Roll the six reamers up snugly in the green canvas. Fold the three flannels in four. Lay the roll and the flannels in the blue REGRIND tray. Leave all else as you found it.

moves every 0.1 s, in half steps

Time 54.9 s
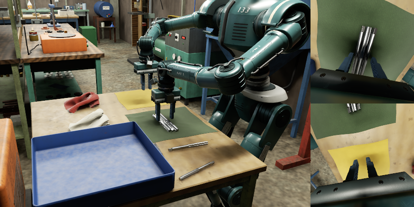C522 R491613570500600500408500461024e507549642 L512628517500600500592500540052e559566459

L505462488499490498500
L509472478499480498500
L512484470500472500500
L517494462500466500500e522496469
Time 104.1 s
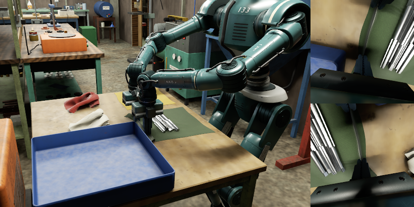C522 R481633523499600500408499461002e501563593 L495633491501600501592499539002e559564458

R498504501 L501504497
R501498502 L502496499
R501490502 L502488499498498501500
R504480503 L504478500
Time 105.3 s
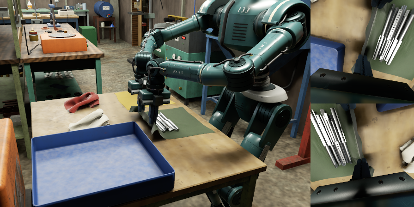C522 R486621525494600497408494461002e499559600 L500622493494600498592507539002e563560450

R519482511499500507500 L519482506496500506500
R521484510497500508500 L519484506496498506500
R521486510497500508500 L521484507496498506500
R521486510497500508500 L521484507496500506500
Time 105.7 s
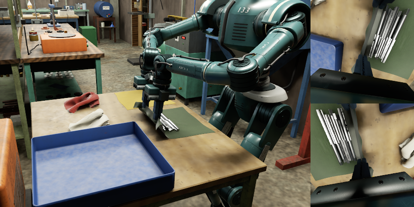C522 R491618527489599495409488461002e499558604 L504618495489599495591512539002e565559448

R518484509497500508500 L521484507497500508500
R519484511496500506500 L521484507497500508500
R521484510496500506500 L521486507496500506500
R518486509499500507500 L519486506496500506500
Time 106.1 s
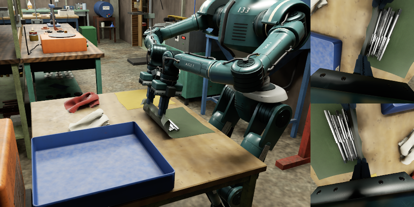C522 R495615528485599493409483461002e499558607 L508615497484598494590517539002e567559445

R513488507500500504500 L513488504496500504500
R507492505499500503500 L510494502
R504496503 L504498500498500501500
hold
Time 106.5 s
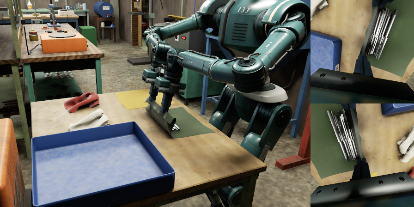C522 R497613530481598491410479462002e499557608 L511613498481598492590521538002e568559445

hold
R498500501
hold
hold
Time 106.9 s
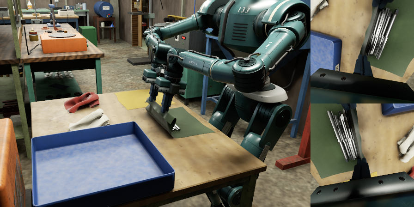C522 R497613530481598491410480461002e499557608 L511613498481598492590521538002e568559444

hold
hold
hold
hold
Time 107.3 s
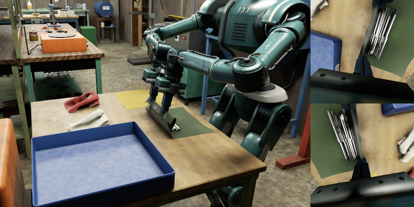C522 R497613529481598491410480462002e499557608 L511613498481598492590521538002e568559444

hold
hold
hold
hold
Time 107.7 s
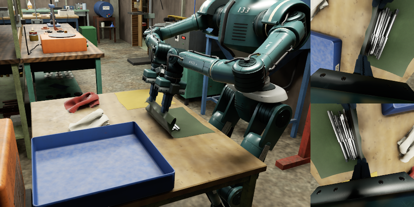C522 R497613529481598491410480462002e499557608 L511613498481598492590521538002e568559444

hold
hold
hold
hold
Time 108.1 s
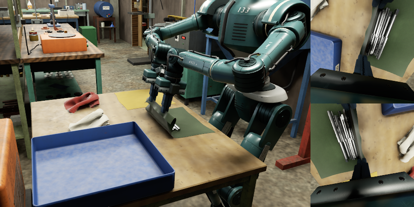C522 R497613529481598491410480462002e499557608 L511613498481598492590521538002e568559444

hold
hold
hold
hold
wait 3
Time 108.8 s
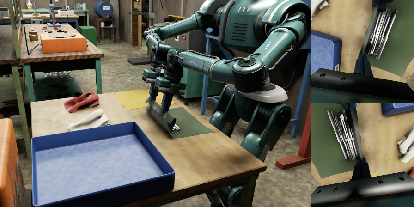C522 R497613529481598491410480462002e499557608 L511613498481598492590521538002e568559444

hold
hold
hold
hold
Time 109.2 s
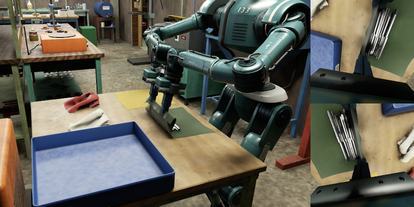C522 R497613529481598491410480462002e499557608 L511613498481598492590521538002e568559444

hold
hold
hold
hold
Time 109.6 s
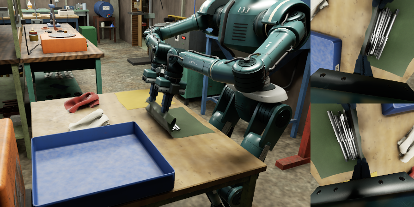C522 R497613529481598491410480462002e499557608 L511613498481598492590521538002e568559444

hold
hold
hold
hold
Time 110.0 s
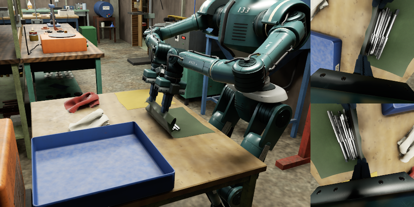C522 R497613529481598491410480462002e499557608 L511613498481598492590521538002e568559444

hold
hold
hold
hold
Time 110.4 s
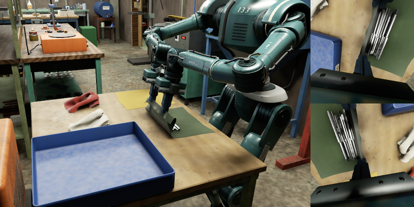C522 R497613529481598491410480462002e499557608 L511613498481598492590521538002e568559444

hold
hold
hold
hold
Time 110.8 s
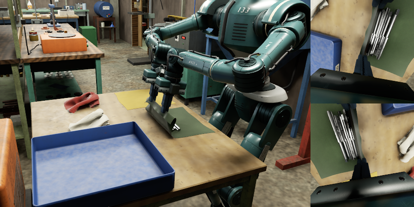C522 R497613529481598491410480462002e499557608 L511613498481598492590521538002e568559444

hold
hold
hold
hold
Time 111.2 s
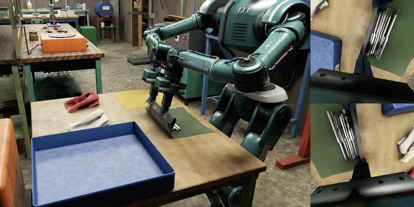C522 R497613529481598491410480462002e499557608 L511613498481598492590521538002e568559444

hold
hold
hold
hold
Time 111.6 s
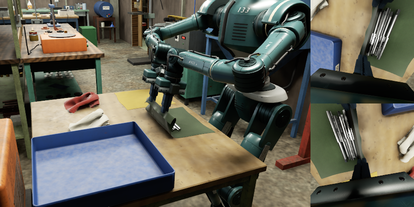C522 R497613529481598491410480462002e499557608 L511613498481598492590521538002e568559444

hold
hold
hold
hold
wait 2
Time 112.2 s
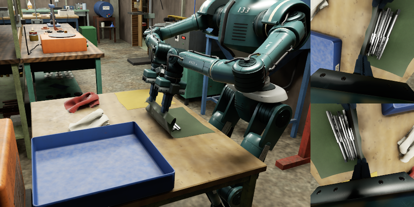C522 R497613529481598491410480462002e499557608 L511613498481598492590521538002e568559444

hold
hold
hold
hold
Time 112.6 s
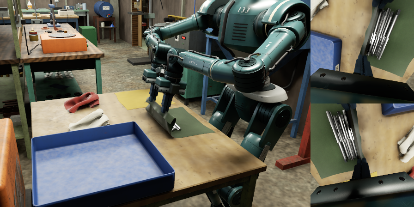C522 R497613529481598491410480462002e499557608 L511613498481598492590521538002e568559444

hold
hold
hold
R501500502501500502500 L502500499
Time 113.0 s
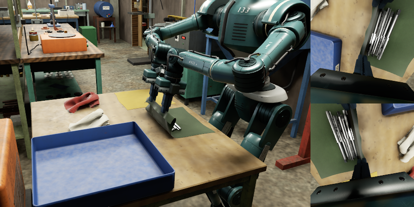C522 R497613529481598491410480462002e499557608 L511613498481598492590521538002e568559444

R501500502500500504500 L503500501499500503500
R506498504499500507500 L507498501496500506500
R513496507496500511500 L515498504495500512500e505496493
R518496509494500514500e501498511 L519498506494500514500
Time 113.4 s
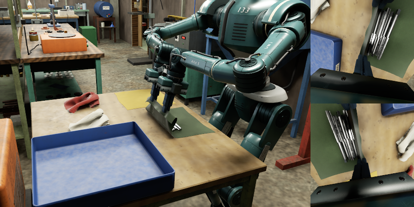C522 R499612530476597490411474462002e499558609 L513613498476597490589526538002e569559444

R521498510493500517500 L521498507493498517500
R521502510494500519500 L524502508493498517500
R521508512495500516500 L524508508493500517500
R521512512495500516500 L522512509494500514500
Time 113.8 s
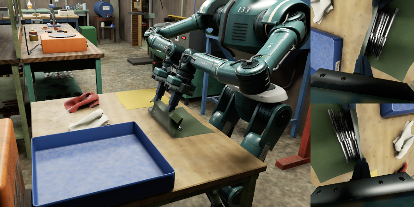C522 R503613532465592485415462463002e499559611 L517613500464592485585539536002e571560443

R521514512495500516500 L521514507494500514500
R521516510494500514500 L521516507494500514500
R520518508494500514500 L519518506494500514500
R518522509494500514500 L517520507493500513500
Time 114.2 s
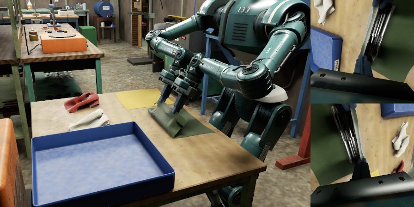C522 R507615534456588481419452465002e501562612 L521616502456588482581548535002e572564443

R516522510494500514500 L517522507493500513500
R513522509495502516500 L516524505492500515500
R514522506495500516500 L515524504493500517500
R512522505496500513500 L511520504494498514500
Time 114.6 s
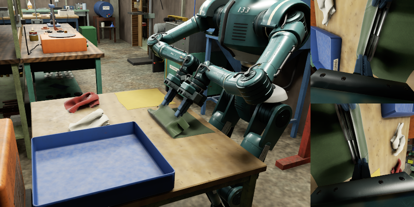C522 R511620535445580477426441468002e503567612 L525621504446581477574559532002e574568445

R509520504496500511500 L508516503495498512500
R504512503497500508500 L504512500
R503506501 L504508500497500504500
R501504502501500502500 L502502499
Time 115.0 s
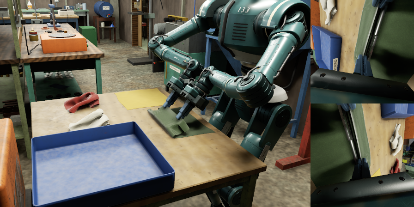C522 R512623536441577474429436470002e505570612 L526624504441577475571564530002e574571446

hold
hold
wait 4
R502502504 L502502499
R504504504 L503504501
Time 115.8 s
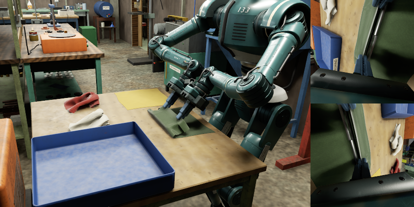C522 R512623536441576475430435470002e505570612 L526624504441577475570564530002e574571447

R509508504 L505508502
R512510505 L510510502500500500500
R512510505 L510510502
hold
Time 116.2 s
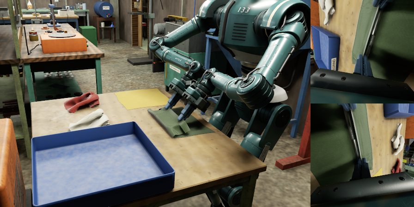C522 R514625537441576475430435470002e506571612 L528626505441577475570564530002e575572447

R504504503 L502504499
hold
hold
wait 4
R501502502502500499514 L500500500500500500514
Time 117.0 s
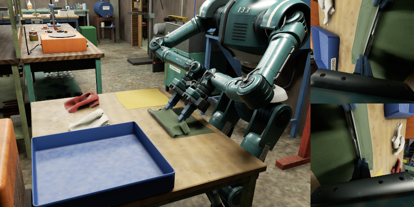C522 R514625537441576475430435470002e506571612 L528626505441577475570564530002e575572447

hold
hold
hold
hold
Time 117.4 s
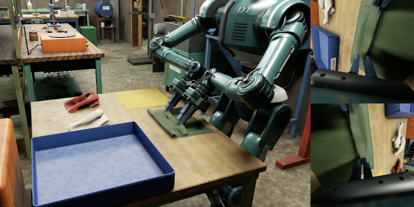C522 R514625537441577475430436469008e506571612 L528626505441577475570564530016e575572447

hold
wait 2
L502500499
R503500501501500497500 L503498501501500497500
R508498503502500495500 L508498503501500493500
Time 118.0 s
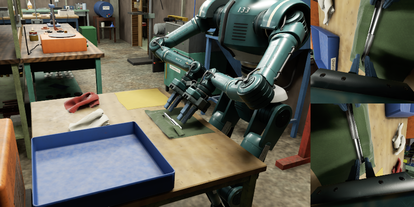C522 R515625537441577475429436469016e506571612 L528626505441577475571564530016e575572447

R513496504503500492500e495492498 L513496507502500490500
R518496509504500487500 L520496508505500488500
R520494508507500483500 L521496507508500485500
R520494508508500480500 L521496507508500480500
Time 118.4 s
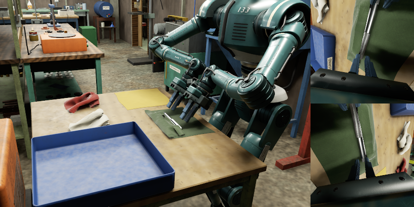C522 R518624539449583478424444467016e505570612 L532625506448583478576556533016e576572446

R519496506508500480500 L518496509507500479500
R514498506509500478500 L514498506509500478500e493486495
R511500504512500474500 L511500504512500474500e494482492
R506500504512500471500 L507500501512500471500e496484493
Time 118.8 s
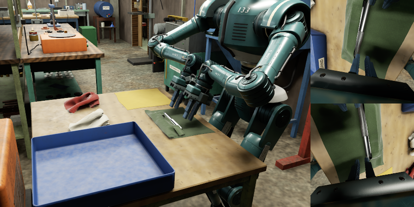C522 R521624540461590483417457464016e504568613 L535624508461590483583543535016e575569445

R505500502512500471500 L505500502512500470500
R505500502510500475500 L504500503510500475500
R505500502508500480500 L504500503508500480500
R503500501506502486500 L503500501504500487500
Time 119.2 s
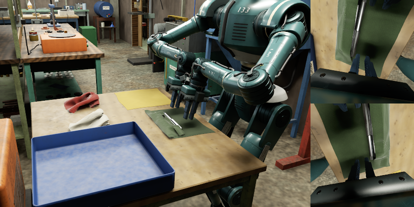C522 R523624540481598491410479461016e503566613 L536624509481598491590521538016e574568444

L502498499503500492500
R500500500501500497500
L500500500
hold
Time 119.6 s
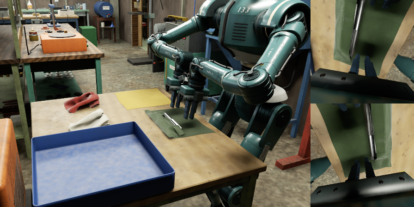C522 R523624540484598493409483461016e503566613 L536624509484599493591517539016e574567444

hold
R497500499500500500484 L498500501500500500484
R496498497501500497500 L496500500502500499500
R490496489502500495500 L487498502503500496500
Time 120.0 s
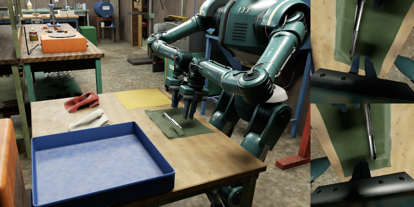C522 R522624540485599493409483461003e503566613 L536624509485599493591517539016e574567444

R487494482504500491500 L477496503504500491500
R478496478505500488500 L467494501505500488500
R470496477505500488500 L462496496505500488500
R464500478504500491500 L460500491504500489500
